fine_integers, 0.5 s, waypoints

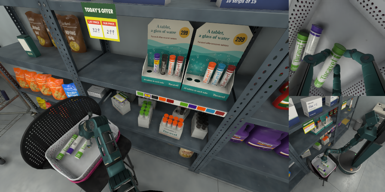R 438 386 162, 5 21 -98, -18 -96 -21, 38, tips 0 -26 158, 22 13 153, -26 15 155. Base. Head 9 43. Camera 112 14 851, 73 12 -68, 16 -99 0
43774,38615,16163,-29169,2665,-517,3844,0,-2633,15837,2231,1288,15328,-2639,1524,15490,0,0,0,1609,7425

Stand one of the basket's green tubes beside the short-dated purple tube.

43653,37897,22452,-29186,2676,-482,2338,0,-1153,15394,1005,531,14786,-2274,1359,15432,0,0,0,1602,7431
